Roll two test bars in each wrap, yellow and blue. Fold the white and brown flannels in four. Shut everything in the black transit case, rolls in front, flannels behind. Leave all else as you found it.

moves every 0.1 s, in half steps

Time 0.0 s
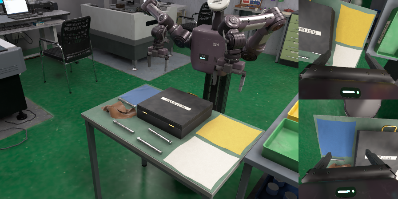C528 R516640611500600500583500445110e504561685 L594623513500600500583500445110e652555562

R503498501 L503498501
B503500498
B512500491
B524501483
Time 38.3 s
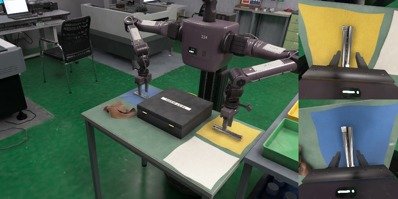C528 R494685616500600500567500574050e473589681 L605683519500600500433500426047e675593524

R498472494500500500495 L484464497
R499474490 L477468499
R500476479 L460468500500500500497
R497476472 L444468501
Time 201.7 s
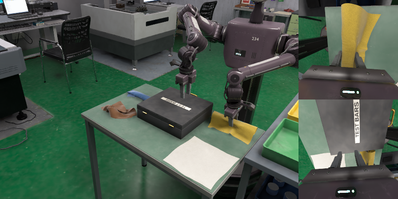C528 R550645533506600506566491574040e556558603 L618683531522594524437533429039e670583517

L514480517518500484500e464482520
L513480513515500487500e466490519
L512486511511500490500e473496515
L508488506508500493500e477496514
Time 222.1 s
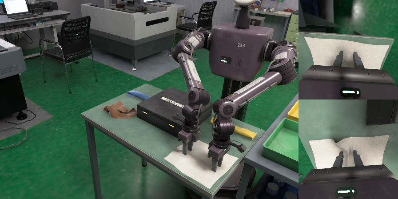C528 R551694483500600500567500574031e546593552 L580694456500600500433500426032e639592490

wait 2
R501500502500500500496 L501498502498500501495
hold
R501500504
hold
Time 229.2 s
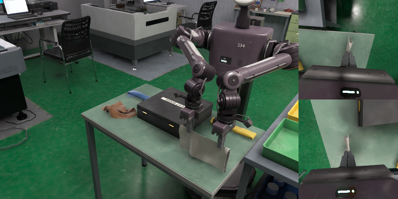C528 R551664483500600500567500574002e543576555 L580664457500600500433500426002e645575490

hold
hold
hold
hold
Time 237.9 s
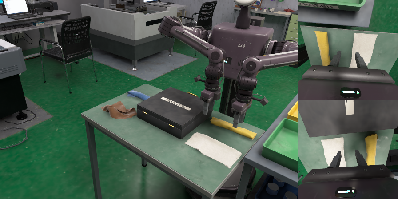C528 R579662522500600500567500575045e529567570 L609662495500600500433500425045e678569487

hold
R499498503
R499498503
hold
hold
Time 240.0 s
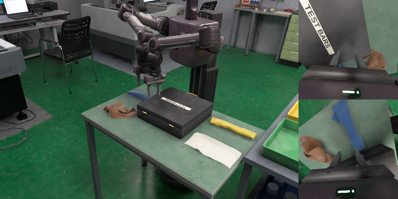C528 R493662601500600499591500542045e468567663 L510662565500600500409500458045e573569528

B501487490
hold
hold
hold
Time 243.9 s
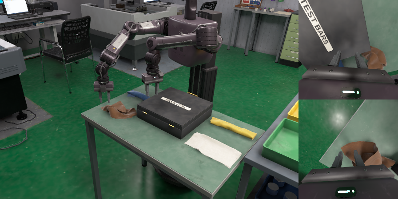C528 R437685582500600500600500507035e473590646 L508662566500600500409500459045e569569531

R501522504
R501522504
R501522504
R501520504
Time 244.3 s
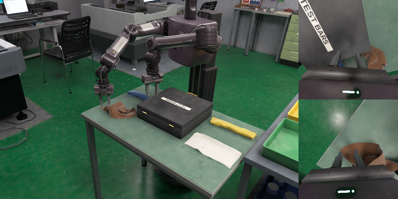C528 R437690582500600500600500507035e474594644 L508662566500600500409500459045e569569531

R501514504500500500500
R502510506
R504510505
R503508503
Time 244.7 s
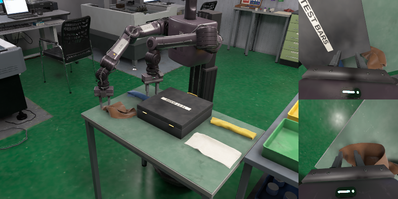C528 R437693582500600500600500507035e475596643 L508662566500600500409500459045e569569531

R503506503
R502506506
R502504506
R502504506
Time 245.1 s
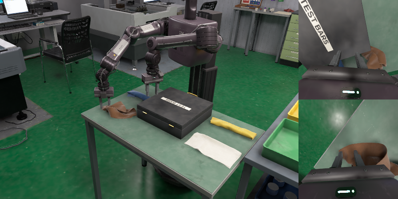C528 R437694582500600500600500507035e475597643 L508662566500600500409500459045e569569531

hold
hold
R502504506500500500496
hold
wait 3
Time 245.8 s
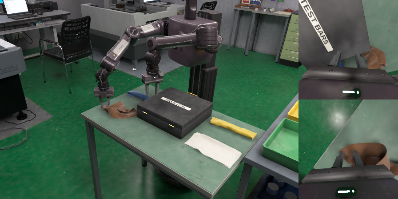C528 R437694582501600499600500507031e475597643 L508662566500600500409500459045e568569531

hold
R502504506501500502496
hold
hold
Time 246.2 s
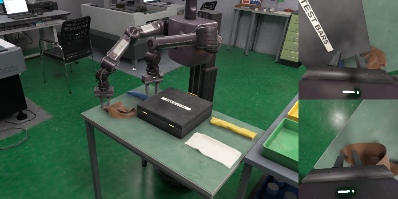C528 R437694582500600500600500507028e475597643 L508662566500600500409500459045e568569531

hold
R502504506500502500496
hold
hold
hold
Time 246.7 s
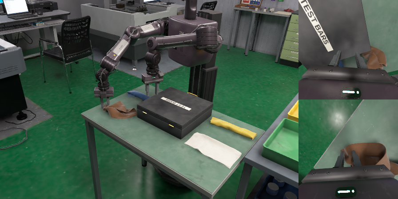C528 R437694582500600499600500507024e475597643 L508662566500600500409500459045e568569531

R502504506501500502496
hold
R502504506500500500500
hold
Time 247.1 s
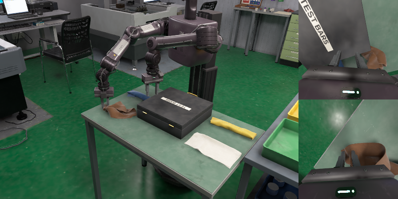C528 R437694582500600499600500507020e475597643 L508662566500600500409500459045e568569531

R502504506500500500495
hold
hold
hold
R500504506501500502497
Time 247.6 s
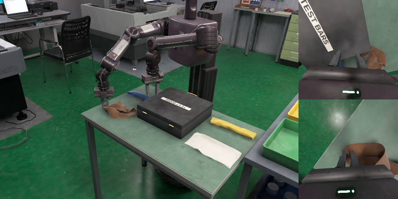C528 R437694582500600499600500507015e475597643 L508662566500600500409500459045e568569531

hold
R502504506
hold
R502504506500500500497
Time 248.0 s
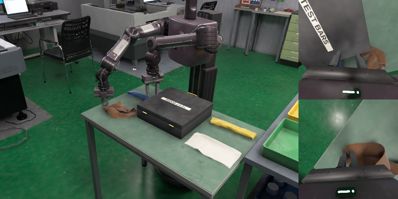C528 R437694582500600499600500507008e475597643 L508662566500600500409500459045e568569531

R502504506500500500505
hold
hold
R502504506500500500505
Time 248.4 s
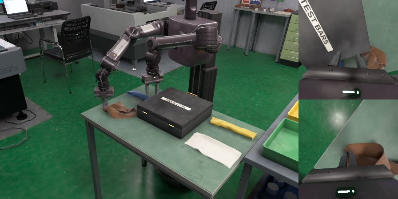C528 R437694582500600499600500507004e475597643 L508662566500600500409500459045e568569531

hold
hold
hold
R504504505502500499492
hold
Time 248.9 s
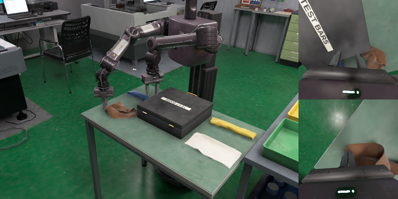C528 R437694582500600500600500507003e475597643 L508662566500600500409500459045e568569531

hold
hold
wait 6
R504496507
R504488507
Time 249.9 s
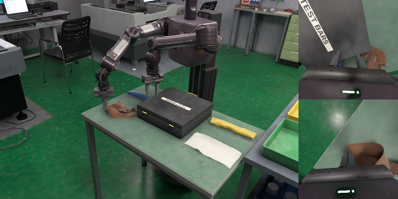C528 R437693582500600500600500507003e475597643 L508662566500600500409500459045e569569531

R506480506
R509472508
R509468510
R509466510
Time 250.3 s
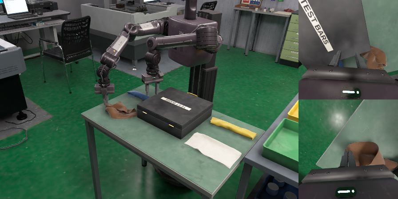C528 R438687583500600500600500507003e473593645 L508662566500600500409500459045e569569531

R511464509
R511464509
R511462509498500501500
R516458510
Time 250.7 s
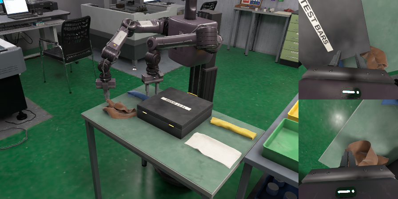C528 R441679584500600499600500507003e470587650 L508662566500600500409500459045e569569531

R519454513499500503500
R523448512499498503500
R525444513497498503500
R528442514495498504500
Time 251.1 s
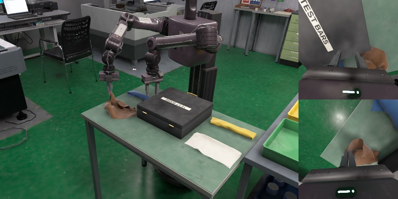C528 R446668586497600497600503508003e467579657 L508662566500600500409500459045e569569531

R528438516495496504500
R528438516495496504500e500454527
R530440514495496504500e506448525
R530442514497496503500e505458523
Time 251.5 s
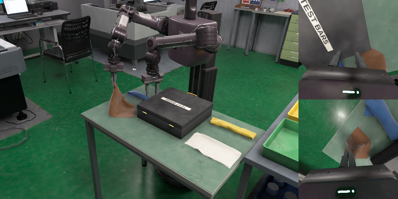C528 R452655589494600493599507511003e466569665 L508662566500600500409500459045e569569531

R527446512497498503500e505468522
R525452511495498504500e509466520
R520460510497498503500e512464517
R518466511497498503500e510472511
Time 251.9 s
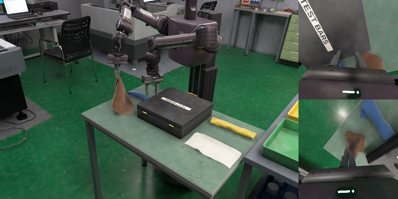C528 R456645591492599491599509512003e468560670 L508662566500600500409500459045e569569531

R513476508
R508484506499498503500
R503492503
hold
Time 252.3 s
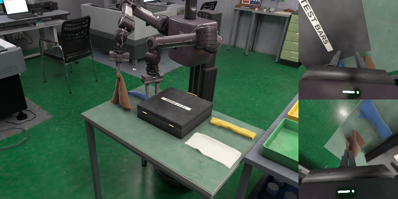C528 R458642592491599490599511513003e469558672 L508662566500600500409500459045e568569531

hold
hold
hold
R501498502
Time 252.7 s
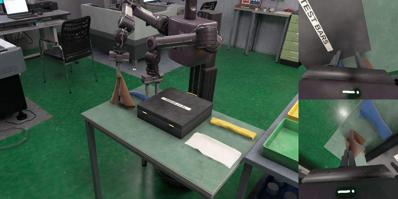C528 R458642592491599490599511513003e469558672 L508662566500600500409500459045e568569531

hold
hold
hold
hold
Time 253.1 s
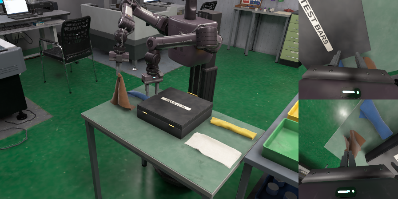C528 R458642592491599490599511513003e469558672 L508662566500600500409500459045e568569531

hold
hold
hold
hold
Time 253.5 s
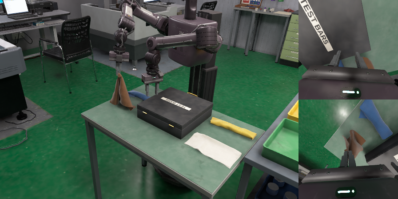C528 R458642592491599490599511513003e469558672 L508662566500600500409500459045e569569531

R503500501
hold
hold
R501498502
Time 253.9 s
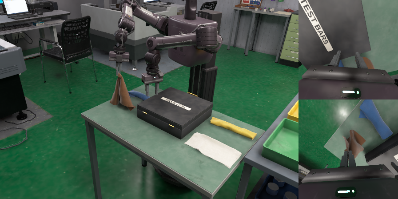C528 R458642591491599490599511513003e469558672 L508662566500600500409500459045e569569531

hold
hold
hold
hold
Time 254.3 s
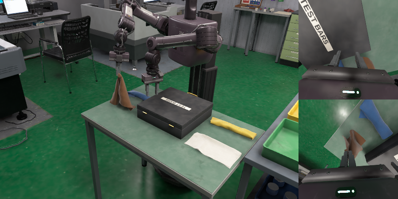C528 R458642591491599490599511513003e469558672 L508662566500600500409500459045e568569531

hold
R501494504 L503498501501500502500
R503490503 L503496501503498503497
R506482504498498501500 L503492503506498506500
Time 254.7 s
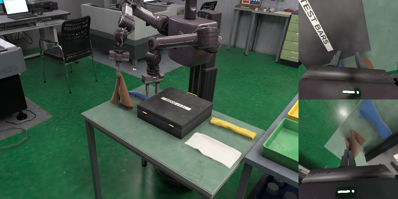C528 R458641591491599490599511513003e469558672 L508662566499600501409499459045e570569530

R508476506499496503500 L504490505507498510500
R511468507499496503500 L506488504510498511500
R513464506499496503500e513476506 L508486504513496513497
R513458506497496503500e516472510 L506484506516496516500
